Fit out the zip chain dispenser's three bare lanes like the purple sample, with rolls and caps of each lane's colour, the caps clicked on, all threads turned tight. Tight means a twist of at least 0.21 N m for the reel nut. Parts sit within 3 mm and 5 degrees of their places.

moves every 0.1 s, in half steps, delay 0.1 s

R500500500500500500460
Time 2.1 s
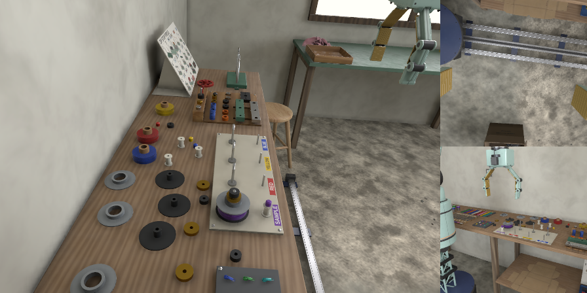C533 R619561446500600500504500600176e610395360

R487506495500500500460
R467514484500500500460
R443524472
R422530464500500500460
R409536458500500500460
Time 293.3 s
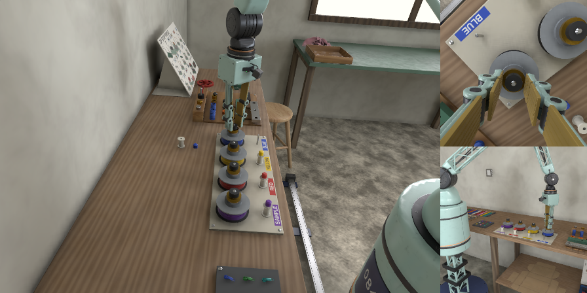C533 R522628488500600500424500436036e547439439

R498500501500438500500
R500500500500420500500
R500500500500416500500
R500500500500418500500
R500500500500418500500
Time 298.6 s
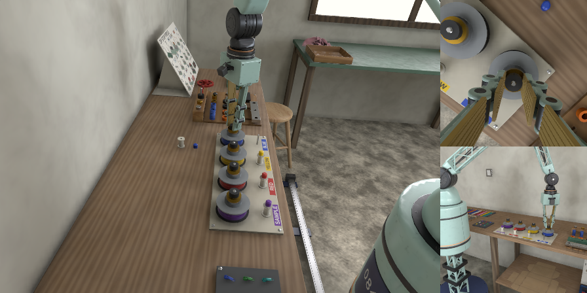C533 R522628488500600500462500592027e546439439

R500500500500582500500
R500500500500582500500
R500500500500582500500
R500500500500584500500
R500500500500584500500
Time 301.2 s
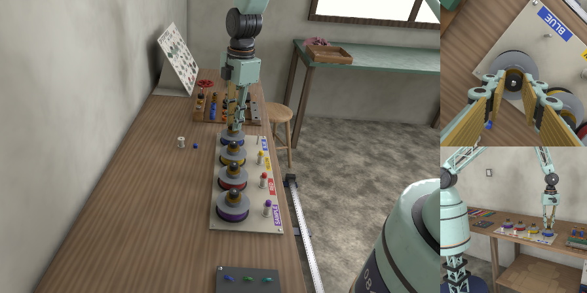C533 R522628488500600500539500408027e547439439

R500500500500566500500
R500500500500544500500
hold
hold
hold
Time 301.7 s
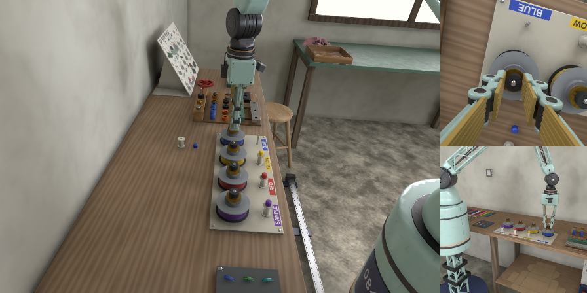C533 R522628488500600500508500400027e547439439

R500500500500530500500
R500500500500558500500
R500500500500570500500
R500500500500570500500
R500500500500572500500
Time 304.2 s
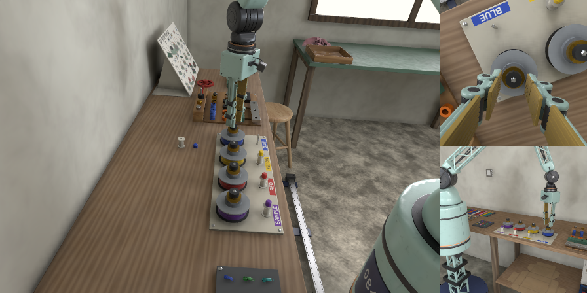C533 R521623488500600500456500410040e548435436

R480486498500432500500
R472490496500430500500
R465494493500428500500
R460498493500424500500
R457502492500422500500
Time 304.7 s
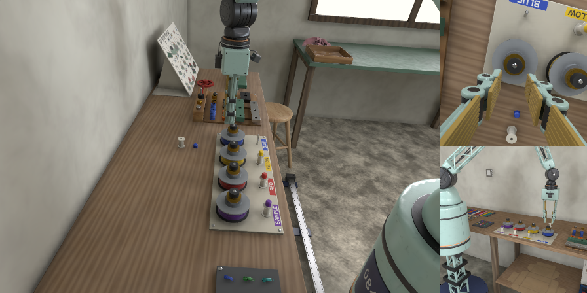C533 R514620487500600500520500402040e543435433

R456504493500420500500
R456506493500420500500
R456508493500418500500
R458510494501416502500
R456510493501416502500
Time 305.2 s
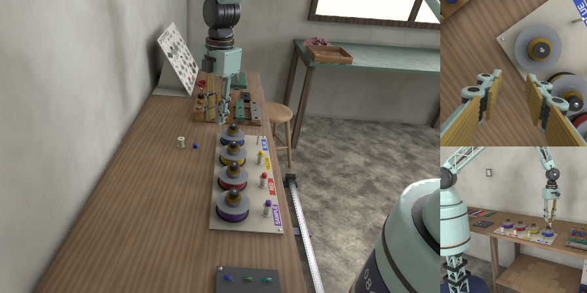C533 R503622485501600500582499443040e536438432

R458512494501418502500
R457512492498418501500
R458512494498416501500
R456514495501418502500
R459516491501420502500
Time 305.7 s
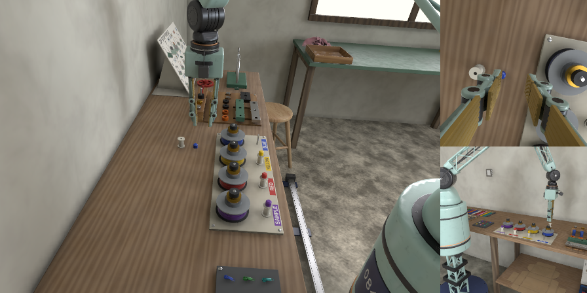C533 R491625484501600500599499517040e528442431

R460516493501420502500
R461516495501422502500
R465516493501426502500
R467514494501428502500
R472514496501430502500
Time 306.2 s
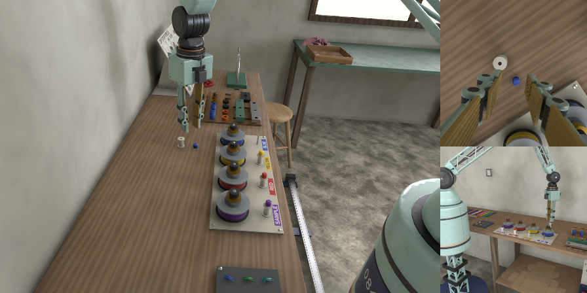C533 R481629482500600500563500577040e521447430

R477514497500434500500
R481514495500438500500
R481514497501442502500
R488512498501460502500
R493510499501476502500
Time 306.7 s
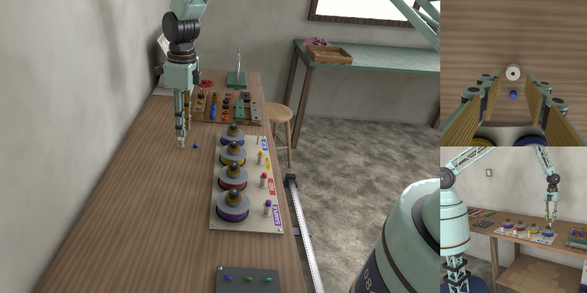C533 R475633481500600500510500599040e517451430

R496508500
R498506501
hold
hold
hold
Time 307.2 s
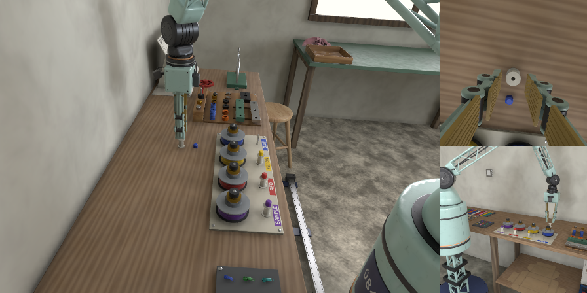C533 R475634481500600500504500600040e517452430

R500522500
R500542500
R500550500
R500542500
R500530500
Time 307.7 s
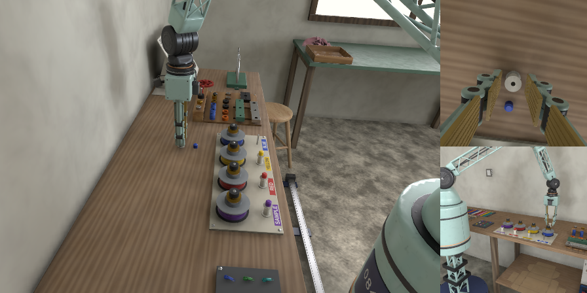C533 R475643481500600500504500600040e514458433

R500522500500500500500
hold
R500502500
R500500500500500500476
R500500500
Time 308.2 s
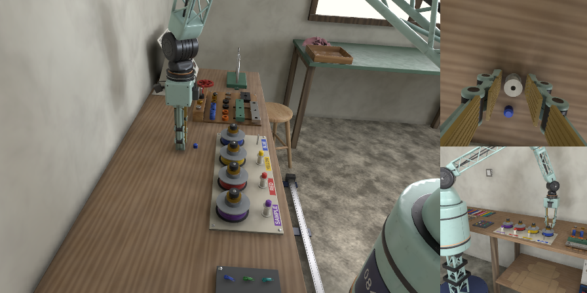C533 R475646481500600500504500600040e513460434

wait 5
R500500500500500500490
hold
hold
hold
hold
R504476500
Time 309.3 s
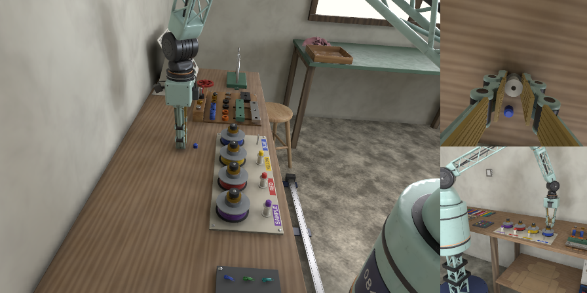C533 R475646481500600500504500600023e513460434

R516452502
R540430503
R563430506
R584434508
R595446510
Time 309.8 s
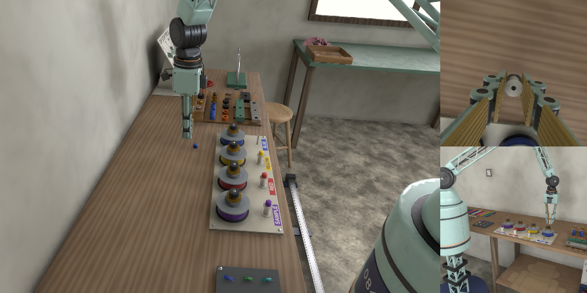C533 R484632482499600501504499600023e525445431

R600460510
R604468510
R609476510
R611482510
R611490510
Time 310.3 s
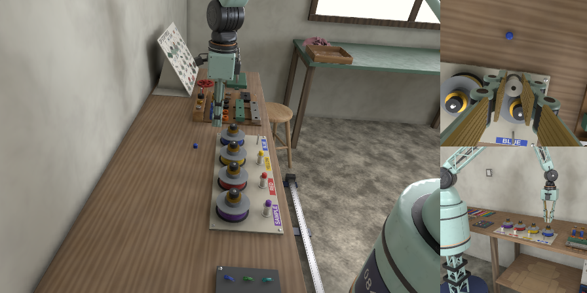C533 R512622484499600500504500600023e544434434

R611498510
R609510510
R602522511
R582536509
R559546505
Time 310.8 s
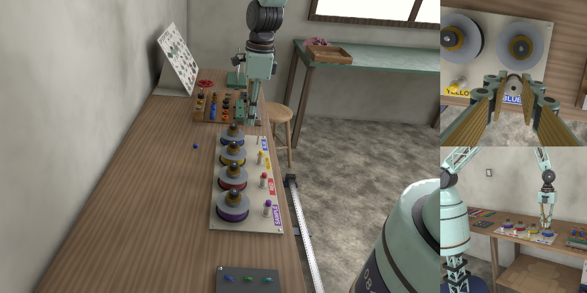C533 R540624487498600500504500600023e561434441

R529542503
R512532502
R500516500
hold
hold
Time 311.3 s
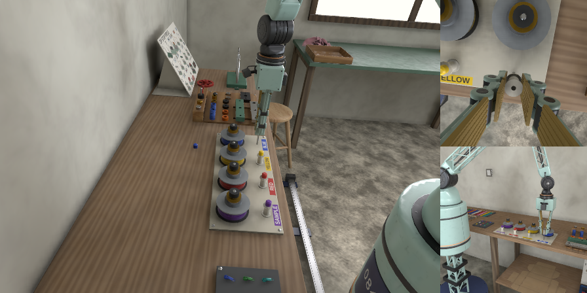C533 R545632488500600500504500600023e561438445

R500500500
hold
R500502500
R500504500
R500508500
R500510500
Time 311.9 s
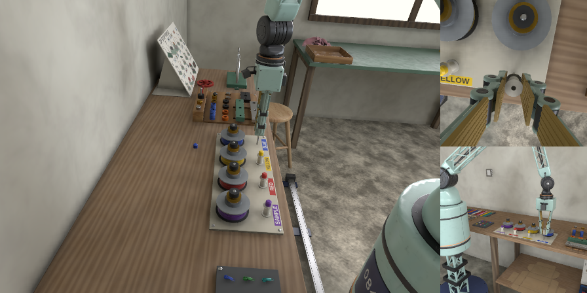C533 R545633488500600500504500600023e561439445

R500512500
R500512500
R500510500
R500510500
hold
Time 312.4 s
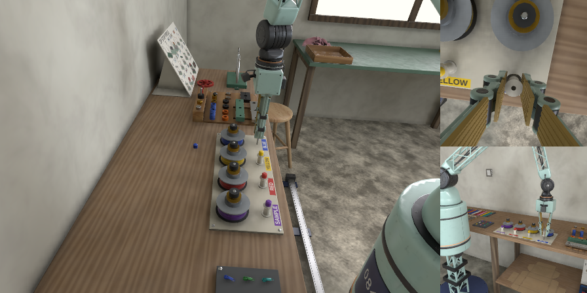C533 R545635488500600500504500600023e560441447

hold
R500500500
hold
R500504500
R500520500
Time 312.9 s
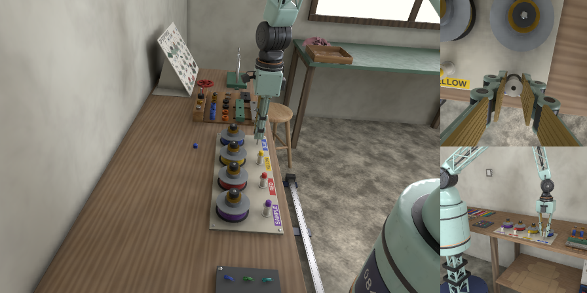C533 R545636488500600500504500600023e560442447

R500538500
R500540500
R500526500
R500512500
hold
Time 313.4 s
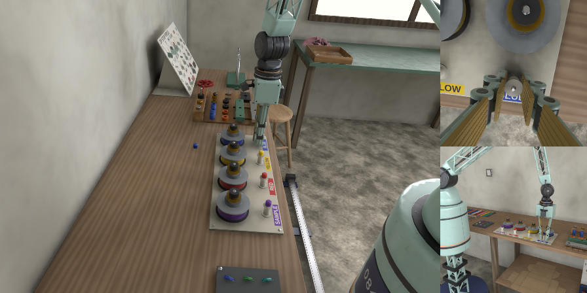C533 R545644488500600500504500600023e559448451

hold
R500500500
R500500500500500500515
hold
hold
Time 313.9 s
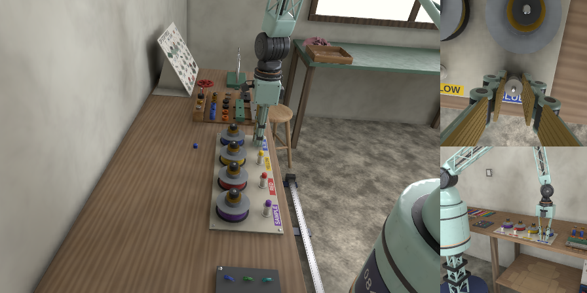C533 R545644488500600500504500600036e559448451

hold
hold
hold
R500478500
R500454500500500500492
R493424499
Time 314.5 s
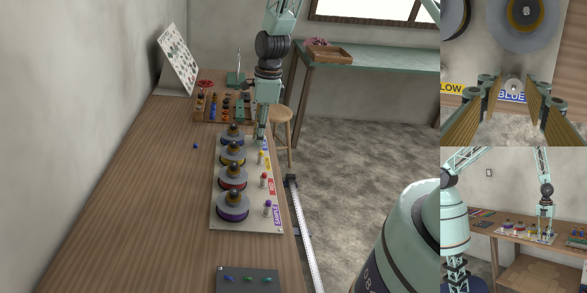C533 R545639488500600500504500600036e559444449

R480414498
R454416494
R429434491
R408460489
R399482488
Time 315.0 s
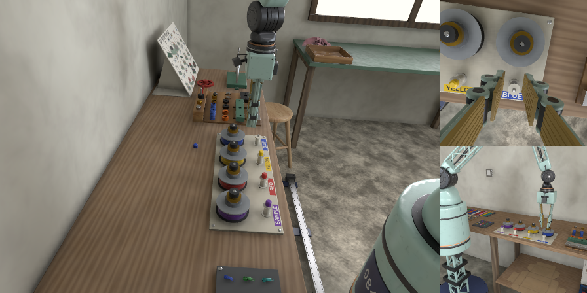C533 R532620486500600501504499600030e554431436

R397504487
R394518486
R397528487
R401536486
R406546488
